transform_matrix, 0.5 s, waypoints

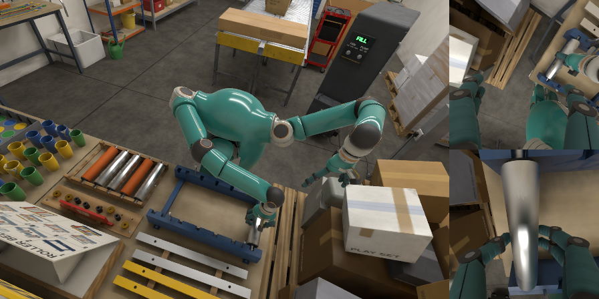R 353 256 70, -3 -1 -100, 1 -100 1, 40, tips 0 -29 145, 12 29 146, -12 29 146. L 253 418 337, 0 0 -100, 45 -89 0, 126, tips 0 75 145, 12 -74 147, -12 -74 147. Base. Camera 789 137 930, -67 -12 -73, -31 94 12
right matrix: 1.000 0.005 -0.030 0.353 0.005 -1.000 -0.010 0.256 -0.030 0.010 -0.999 0.070; gripper: 0.040; thumb: 0.000 -0.029 0.145; index: 0.012 0.029 0.146; middle: -0.012 0.029 0.146
left matrix: 0.894 0.448 0.000 0.253 0.448 -0.894 -0.002 0.418 -0.001 0.002 -1.000 0.337; gripper: 0.126; thumb: 0.000 0.075 0.145; index: 0.012 -0.074 0.147; middle: -0.012 -0.074 0.147
base: 0.000 0.000 0.000

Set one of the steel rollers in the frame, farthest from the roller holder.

right matrix: 1.000 0.005 -0.030 0.353 0.005 -1.000 -0.009 0.256 -0.030 0.009 -1.000 0.067; gripper: 0.049; thumb: 0.000 -0.034 0.145; index: 0.012 0.034 0.147; middle: -0.012 0.034 0.147
left matrix: 0.894 0.448 0.001 0.253 0.448 -0.894 -0.002 0.418 0.000 0.002 -1.000 0.337
